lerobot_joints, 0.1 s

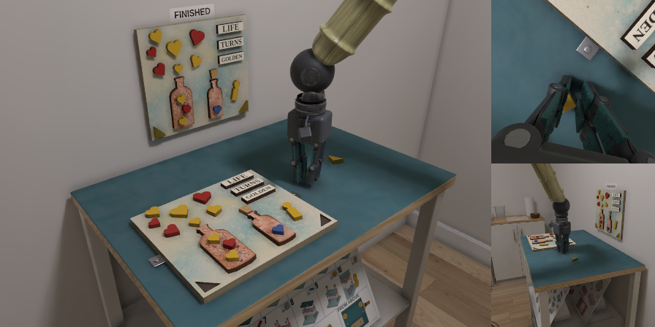R joints 151 1 19 118 -17 -36 108, 623 -68 23, -1 0 -100, 97 23 -1, 19. Torso joints 462. Base. Camera 157 582 477, 63 -62 -47, -71 -70 -2
{"j1.pos": 150.5, "j2.pos": 0.8, "j3.pos": 19.3, "j4.pos": 118.0, "j5.pos": -17.3, "j6.pos": -35.7, "j7.pos": 107.6, "grip.pos": 17, "t1.pos": 462.1, "forward.pos": 0.0, "left.pos": 0.0, "turn_left.pos": 0.0}

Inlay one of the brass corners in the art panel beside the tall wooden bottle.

{"j1.pos": 150.8, "j2.pos": 0.9, "j3.pos": 19.4, "j4.pos": 118.0, "j5.pos": -17.2, "j6.pos": -36.0, "j7.pos": 107.5, "grip.pos": 11, "t1.pos": 462.2, "forward.pos": 0.0, "left.pos": 0.0, "turn_left.pos": 0.0}
